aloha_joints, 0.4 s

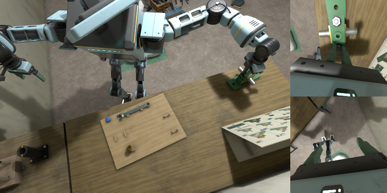R joints 139 77 -80 127 112 -111 54, 353 -356 247, 0 0 -100, 0 -100 0, 110. L joints 106 125 -84 82 98 -86 64, 110 773 111, 0 0 -100, 95 31 0, 16. Torso joints 384. Base. Camera 705 358 973, -40 -14 -91, -16 98 -8
[1.856, 2.183, -1.474, 1.425, 1.710, -1.509, 1.124, 0.15, 2.426, 1.342, -1.394, 2.209, 1.963, -1.929, 0.947, 1.00, 0.384, 0.000, 0.000, 0.000]

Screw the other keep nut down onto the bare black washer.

[1.880, 2.180, -1.473, 1.419, 1.695, -1.522, 0.185, 0.08, 2.430, 1.339, -1.391, 2.207, 1.966, -1.932, 0.950, 1.00, 0.383, 0.000, 0.000, 0.000]
